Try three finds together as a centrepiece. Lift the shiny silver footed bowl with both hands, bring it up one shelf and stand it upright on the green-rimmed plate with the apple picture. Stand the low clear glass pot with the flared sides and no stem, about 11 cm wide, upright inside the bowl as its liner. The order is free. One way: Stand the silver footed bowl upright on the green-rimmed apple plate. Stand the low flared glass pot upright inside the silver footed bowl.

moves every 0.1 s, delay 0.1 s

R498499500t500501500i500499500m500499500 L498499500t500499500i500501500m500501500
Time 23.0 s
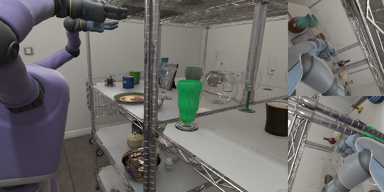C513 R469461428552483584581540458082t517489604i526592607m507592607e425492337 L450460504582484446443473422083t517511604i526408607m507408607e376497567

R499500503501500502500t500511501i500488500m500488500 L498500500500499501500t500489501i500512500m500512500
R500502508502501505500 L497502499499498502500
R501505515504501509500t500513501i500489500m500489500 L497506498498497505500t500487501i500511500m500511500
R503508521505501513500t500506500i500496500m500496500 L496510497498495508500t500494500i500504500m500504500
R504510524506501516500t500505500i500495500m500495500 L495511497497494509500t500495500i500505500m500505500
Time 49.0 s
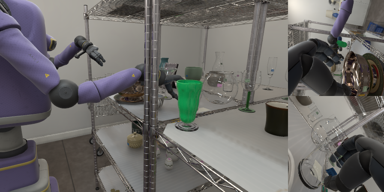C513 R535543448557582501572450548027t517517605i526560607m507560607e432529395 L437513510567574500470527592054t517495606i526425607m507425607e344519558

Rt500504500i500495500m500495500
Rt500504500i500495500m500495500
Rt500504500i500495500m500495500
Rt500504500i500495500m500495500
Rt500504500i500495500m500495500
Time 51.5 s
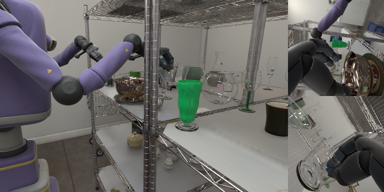C513 R518513457555582514560450563000t517533605i526545607m507545607e437525391 L437513510567574500470527592054t517495606i526425607m507425607e344519558

R464481517500487499500
R463485518500487500500
R462488519500487500500
R462492520501488500500
R462495521501489500500
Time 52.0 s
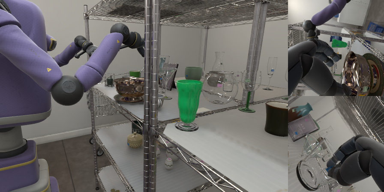C513 R499505468550582526543450575000t517533605i526545607m507545607e436526390 L437513510567574500470527592054t517495606i526425607m507425607e344519558

R463498522500490500500
R464500522500491500500
R464503523501494500500
R467506522501496500500
R474505517501497500500
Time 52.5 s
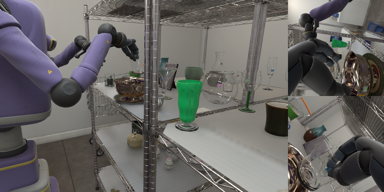C513 R480506480545582534531450581000t517533605i526545607m507545607e432529395 L437513510567574500470527592054t517495606i526425607m507425607e344519558

R482503511
R491501505 L499499499
R497499501
hold
hold
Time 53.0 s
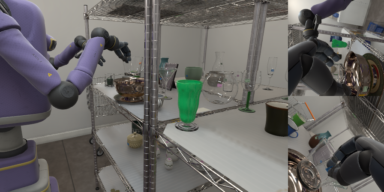C513 R474508485544582535529450581000t517533605i526545607m507545607e430531397 L437513510567574500470527592054t517495606i526425607m507425607e344519558

R499507499
R499518499500500499500
R499528498
R500532498
R499533498
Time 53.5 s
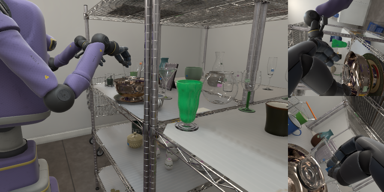C513 R474517485545582535529450581000t517533605i526545607m507545607e425535393 L437513510567574500470527592054t517495606i526425607m507425607e343519558

R499530499
R499522499
R499515499
R499512499
R499511499t504526487m500486492
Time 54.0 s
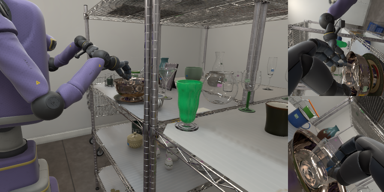C513 R474531485545582535529450581000t517533605i526545607m507545607e420538389 L437513510567574500470527592054t517495606i526425607m507425607e344519558

R499509500
R499507500
R499504499
hold
R499499499
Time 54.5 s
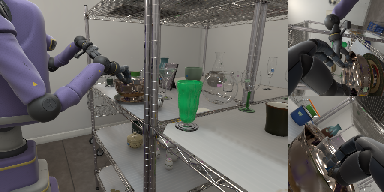C513 R474536485545582535529449581000t517533605i526545607m507545607e418539389 L437513510567574500470527592054t517495606i526425607m507425607e344519558

hold
Rt499508497i500493496m500503500
Rt498498500i500509501m500509501
Rt498497499i500508499m500508499
Rt498496500i500508499m500508499
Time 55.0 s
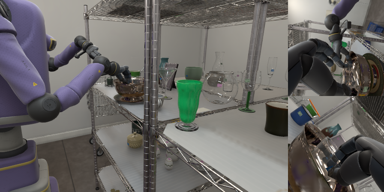C513 R474536485545582535529449581002t516532605i526550607m507550607e418539389 L437513510567574500470527592054t517495606i526425607m507425607e344519558

R499499499t499498500i500509499m500509499
Rt499500501i500511501m500511501
Ri500512501m500512501
Rt500500501i500510500m500510500
hold
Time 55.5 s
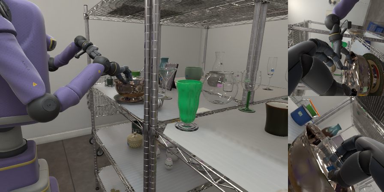C513 R474536484545582535529449581020t515530605i526566607m507566607e418539389 L437513510567574500470527592054t517495606i526425607m507425607e344519558

hold
hold
hold
R498491498t502487500i500497500m500497500
R497482496t502476500i500505500m500505500
R496473494e507497503
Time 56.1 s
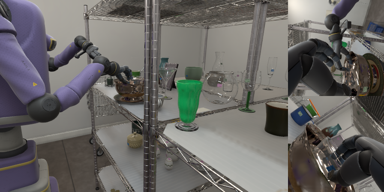C513 R474534484545582535529449581030t516523606i526569607m507569607e419538389 L437513510567574500470527592054t517495606i526425607m507425607e344519558

R494467491e508496504
R488461486
R482458482
R476462479
R475468479t500499500
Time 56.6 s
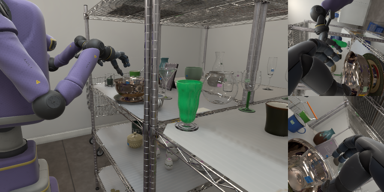C513 R468515477545582535529449581053t517506606i526575607m507575607e423536388 L437513510567574500470527592054t517495606i526425607m507425607e344519558

R480477483
R486485489
R492492494
hold
hold
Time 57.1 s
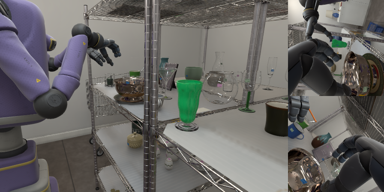C513 R460506471545582535529449581054t517505606i526575607m507575607e424535387 L437513510567574500470527592054t517495606i526425607m507425607e344519558

hold
hold
hold
hold
hold
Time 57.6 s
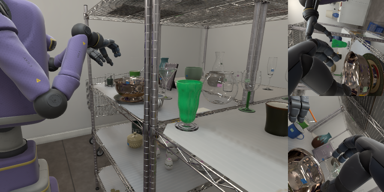C513 R460506471545582535529449581054t517505606i526575607m507575607e424535387 L437513510567574500470527592054t517495606i526425607m507425607e344519558

hold
hold
hold
hold
hold
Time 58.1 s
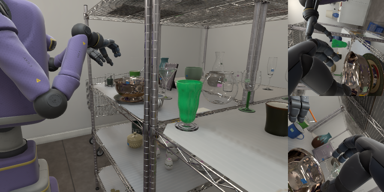C513 R460506471545582535529449581054t517505606i526575607m507575607e424535387 L437513510567574500470527592054t517495606i526425607m507425607e344519558

done
